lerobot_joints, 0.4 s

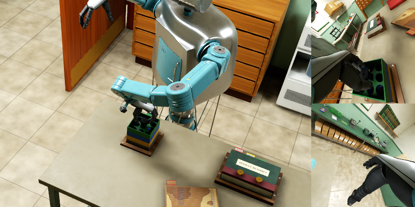R joints 122 14 -61 87 76 -115 66, 470 -51 517, 0 0 -100, 100 0 0, 96, tips 15 -12 123, 21 106 124, 4 106 125. L joints 101 32 -112 102 117 -96 -134, 360 192 127, 0 1 -100, 94 -34 0, 43, tips 15 -17 124, 21 -75 125, 4 -76 125. Torso joints 310. Base. Camera 1111 1349 1530, -41 -60 -68, -86 50 9
{"right_j1.pos": 121.9, "right_j2.pos": 14.0, "right_j3.pos": -60.7, "right_j4.pos": 86.5, "right_j5.pos": 75.5, "right_j6.pos": -114.8, "right_j7.pos": 66.3, "right_grip.pos": 100, "right_thumb_x.pos": 15.0, "right_thumb_y.pos": -12.0, "right_thumb_z.pos": 123.1, "right_index_x.pos": 21.2, "right_index_y.pos": 105.6, "right_index_z.pos": 124.3, "right_middle_x.pos": 4.0, "right_middle_y.pos": 106.3, "right_middle_z.pos": 125.3, "left_j1.pos": 100.9, "left_j2.pos": 31.7, "left_j3.pos": -111.5, "left_j4.pos": 101.7, "left_j5.pos": 116.7, "left_j6.pos": -95.9, "left_j7.pos": -133.8, "left_grip.pos": 45, "left_thumb_x.pos": 15.0, "left_thumb_y.pos": -17.3, "left_thumb_z.pos": 124.1, "left_index_x.pos": 21.1, "left_index_y.pos": -75.5, "left_index_z.pos": 125.0, "left_middle_x.pos": 3.8, "left_middle_y.pos": -75.6, "left_middle_z.pos": 125.0, "t1.pos": 309.7, "forward.pos": 0.0, "left.pos": 0.0, "turn_left.pos": 0.0}

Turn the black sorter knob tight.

{"right_j1.pos": 121.9, "right_j2.pos": 14.0, "right_j3.pos": -60.7, "right_j4.pos": 86.5, "right_j5.pos": 75.5, "right_j6.pos": -114.8, "right_j7.pos": 66.3, "right_grip.pos": 100, "right_thumb_x.pos": 15.0, "right_thumb_y.pos": -12.0, "right_thumb_z.pos": 123.1, "right_index_x.pos": 21.2, "right_index_y.pos": 105.6, "right_index_z.pos": 124.3, "right_middle_x.pos": 4.0, "right_middle_y.pos": 106.3, "right_middle_z.pos": 125.3, "left_j1.pos": 100.1, "left_j2.pos": 46.6, "left_j3.pos": -110.5, "left_j4.pos": 104.4, "left_j5.pos": 125.8, "left_j6.pos": -76.2, "left_j7.pos": -101.7, "left_grip.pos": 45, "left_thumb_x.pos": 15.0, "left_thumb_y.pos": -17.3, "left_thumb_z.pos": 123.9, "left_index_x.pos": 21.0, "left_index_y.pos": -75.8, "left_index_z.pos": 125.0, "left_middle_x.pos": 3.8, "left_middle_y.pos": -75.4, "left_middle_z.pos": 124.9, "t1.pos": 309.6, "forward.pos": 0.0, "left.pos": 0.0, "turn_left.pos": 0.0}
